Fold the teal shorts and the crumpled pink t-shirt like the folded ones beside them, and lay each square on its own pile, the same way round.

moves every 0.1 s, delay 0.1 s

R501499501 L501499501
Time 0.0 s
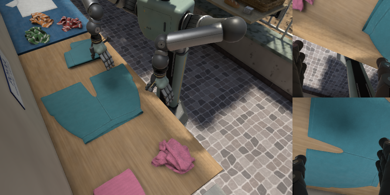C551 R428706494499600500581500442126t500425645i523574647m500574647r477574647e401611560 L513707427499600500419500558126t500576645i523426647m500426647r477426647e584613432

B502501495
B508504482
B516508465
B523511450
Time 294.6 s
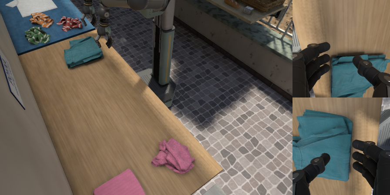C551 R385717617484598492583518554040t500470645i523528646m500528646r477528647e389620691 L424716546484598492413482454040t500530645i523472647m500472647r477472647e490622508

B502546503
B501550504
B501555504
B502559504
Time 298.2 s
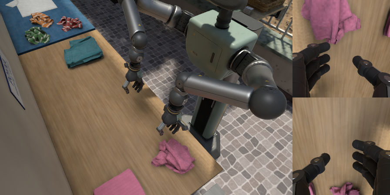C551 R476717444485598491578518561040t500470645i523528646m500528646r477528647e474620518 L522716377485598491418482446040t500530645i523472647m500472647r477472647e590622345

R502498500 L497495496501497500500t500503500i500497500m500497500r500497500
R502497500 L492491493501493500500t500506500i500494500m500493500r500494500
R502496500501501499500 L489489490501490501500t500510500i500491500m500490500r500490500
R502496500 L488488488501489501500t500512500i500489500m500489500r500489500
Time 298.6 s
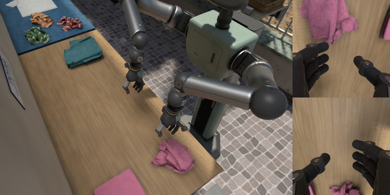C551 R477716444485598491578517561040t500470645i523528646m500528646r477528647e474619518 L520714374486599491422483440047t500533645i523468647m500468647r477468647e590621346

R503496499500500499500 L487487486502488500500t500512500i500488500m500488500r500488500
R504496499500500498500 L486486485502487500500t500513500i500488500m500488500r500488500
R503495499501501498500 L485485484502486501500t500513500i500488499m500488500r500488499e494488509
R503494499 L483485483502485501500t500513500i500488499m500488500r500488499e493485511
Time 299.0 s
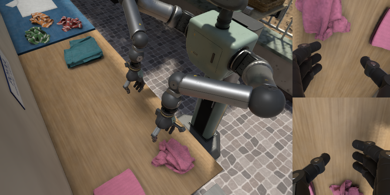C551 R478714443488599492579515560040t500470645i523528646m500528646r477528647e474619517 L512708367487599491436485424078t500548645i523453647m500452647r477452647e588618348

R504494498501501499500 L483484481502484501500t500513500i500488500m500489500r500488500e491491508
R504494498501501498500 L483485480502483501500t500513500i500488500m500489500r500488500
R504494498501500498500 L483486479502482501500t500513500i500488500m500489500r500489500
R504494498501500498500 L484487479502482501500i500489500m500488500r500489500
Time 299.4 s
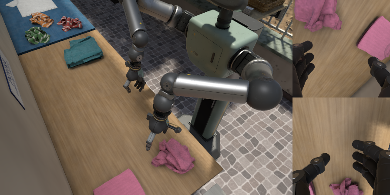C551 R479712442490599494580512559040t500470645i523528646m500528646r477528647e475617516 L506702359488599492455487412103t500561645i523440647m500440647r477440647e586616350

R504494498501501498500 L485488480502481501500t500511500i500489500m500490500r500491500e487494511
R504494498501501498500 L485489480503480501500t500509500i500492500m500492500r500492500e485493513
R504494499501501498500 L485489480502481501500r500495500e483498511
R504493499501501498500 L486491479502481501500m500498500e482503509
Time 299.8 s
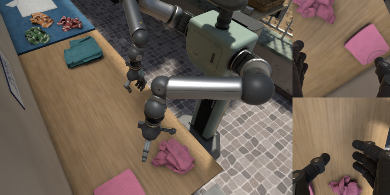C551 R481710441492600496581509559040t500470645i523528646m500528646r477528647e475617515 L499697350489599493482491402126t500573645i523426647m500427647r477427647e581614354

R504494498501501498500e503494494 L488492479502481500500
R504494498e505492494 L489492480502482500500t500501500
R504494498501501499500e505491494 L489492481502482501500
R504494499501501498500e505493494 L491494481501483501500
